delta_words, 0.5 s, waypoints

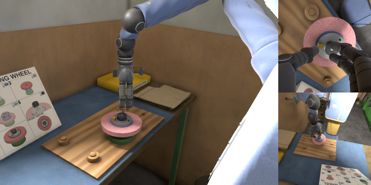R -34 464 884, 2 100 -8, 20 -8 -98, 24, tips 0 -25 177, 15 23 178, -15 22 178. Base. Camera 632, 3 42 91, 100 -7 0

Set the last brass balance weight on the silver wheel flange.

R right 83 down 67 away 148 ccw 32 close 1t500500500i500500500m500500500 B500500500
